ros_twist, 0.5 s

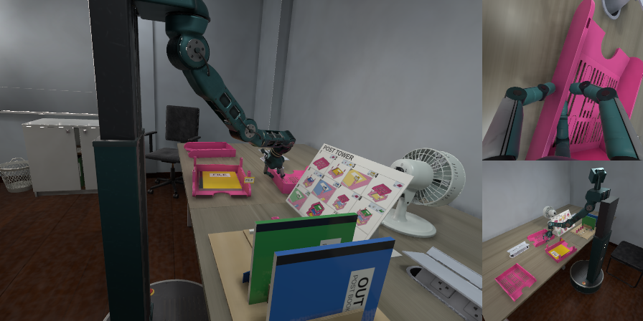R 561 295 794, 38 39 -84, 92 -27 29, 27, tips 0 -23 152, 19 11 151, -18 11 151. Base. Camera 29 -840 1211, 27 92 -27, 96 -26 7

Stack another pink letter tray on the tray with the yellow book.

twist: {linear: {x: 0.003, y: 0.004, z: -0.008}, angular: {x: 0.00, y: 0.00, z: 0.00}}
gripper: {position: 0.028}
thumb: {thumb_x: 0.000, thumb_y: 0.008, thumb_z: -0.001}
index: {index_x: -0.009, index_y: -0.004, index_z: 0.000}
middle: {middle_x: 0.007, middle_y: -0.006, middle_z: 0.000}
cmd_vel: {linear: {x: 0.000, y: 0.000}, angular: {z: 0.000}}
